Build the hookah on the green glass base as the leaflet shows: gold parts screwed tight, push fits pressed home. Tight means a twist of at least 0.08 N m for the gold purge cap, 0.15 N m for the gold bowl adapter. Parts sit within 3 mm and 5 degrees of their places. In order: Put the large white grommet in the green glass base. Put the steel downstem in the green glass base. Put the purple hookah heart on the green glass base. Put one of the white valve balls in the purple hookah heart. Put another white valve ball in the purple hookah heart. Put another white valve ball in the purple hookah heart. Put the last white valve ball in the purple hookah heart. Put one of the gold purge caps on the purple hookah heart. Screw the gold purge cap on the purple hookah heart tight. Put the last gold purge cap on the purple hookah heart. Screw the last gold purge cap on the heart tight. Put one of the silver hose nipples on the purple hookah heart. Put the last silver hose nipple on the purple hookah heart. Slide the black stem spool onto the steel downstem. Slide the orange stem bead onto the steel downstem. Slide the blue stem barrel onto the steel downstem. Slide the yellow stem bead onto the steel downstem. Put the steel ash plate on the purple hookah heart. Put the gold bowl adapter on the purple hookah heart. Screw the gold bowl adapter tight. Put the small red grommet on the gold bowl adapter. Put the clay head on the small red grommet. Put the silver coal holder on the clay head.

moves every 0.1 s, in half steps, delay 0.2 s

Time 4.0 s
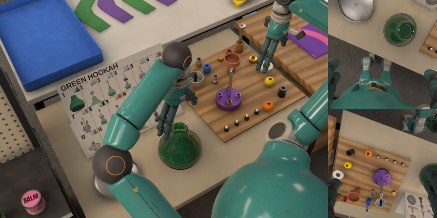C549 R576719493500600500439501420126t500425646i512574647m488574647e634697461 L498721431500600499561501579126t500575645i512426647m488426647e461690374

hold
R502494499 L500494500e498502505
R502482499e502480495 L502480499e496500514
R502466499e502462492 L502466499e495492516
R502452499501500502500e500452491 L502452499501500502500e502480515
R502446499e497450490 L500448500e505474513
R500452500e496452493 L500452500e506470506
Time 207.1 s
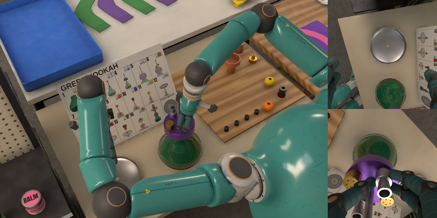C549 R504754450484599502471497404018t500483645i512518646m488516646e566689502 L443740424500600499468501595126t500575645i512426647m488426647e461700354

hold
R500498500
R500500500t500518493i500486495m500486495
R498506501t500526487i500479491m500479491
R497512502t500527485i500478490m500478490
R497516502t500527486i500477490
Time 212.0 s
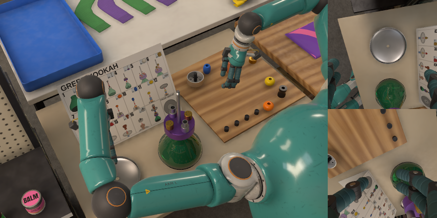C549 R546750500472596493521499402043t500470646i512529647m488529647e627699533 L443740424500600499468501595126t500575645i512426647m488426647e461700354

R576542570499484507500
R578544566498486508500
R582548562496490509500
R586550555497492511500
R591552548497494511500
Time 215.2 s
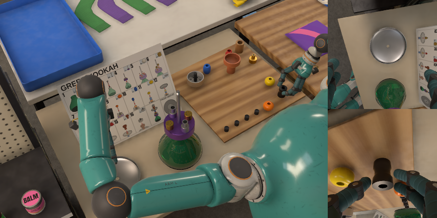C549 R605795525449585484530500405033t500475646i512524647m488524647e686701502 L443740424500600499468501595126t500575645i512426647m488426647e461700354

Rt500501500i500499500m500495500
Rt500502500i500499500m500499500
Rt500507498i500495499m500497499
Rt500512496i500491497m500493498
R500498500t500515494i500488496m500490496
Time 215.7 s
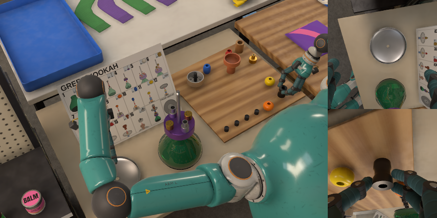C549 R605794525449585484530500405027t500477646i512522647m488520647e686701502 L443740424500600499468501595126t500575645i512426647m488426647e461700354

R500478500
R496454500i500488496m500489496
R479434503500492500500
R458424503500484500500t500513496
R443422500500484500500
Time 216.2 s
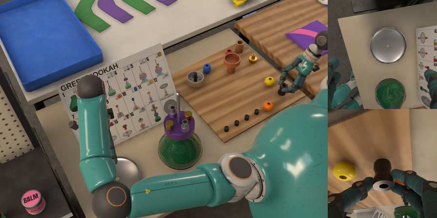C549 R603786526450585483532501405024t500480645i512521647m488520646e687700499 L443740424500600499468501595126t500575645i512426647m488426647e461700354

R430420493500486500500e478514535
R423422486498490501500
R421426478498494501500
R422428470
R422432463500502500500
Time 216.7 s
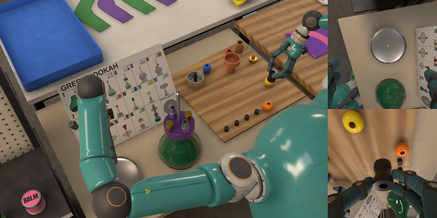C549 R584764523452585478543500410024t500480645i512521647m488520646e681702509 L443740424500600499468501595126t500575645i512426647m488426647e461700354

R422436459501508502500
R422438454501510502500
R422440450498512501500
R421442448498514501500e422490546
R421444445500518500500
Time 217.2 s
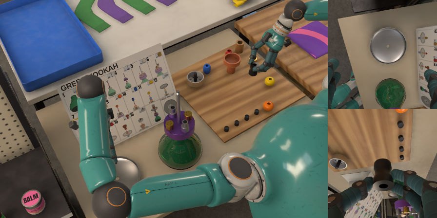C549 R565748513451585481538501407024t500480646i512521647m488520646e666703522 L443740424500600499468501595126t500575645i512426647m488426647e461700354

R424446442500520500500
R425448439498520501500
R424448437499520503500
R425450434500522500500e387454506
R425452434500524500500e388444492
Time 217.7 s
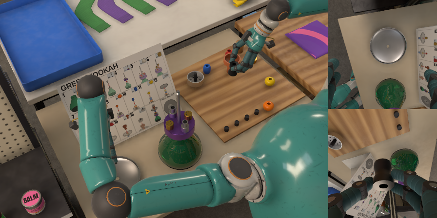C549 R542732496448585490520500402024t500480646i512521647m488520646e640697531 L443740424500600499468501595126t500575645i512426647m488426647e461700354

R425454432498524501500e390444479
R426456429498526501500
R426456429501526502500
R426456429501526502500
R426458429498526501500
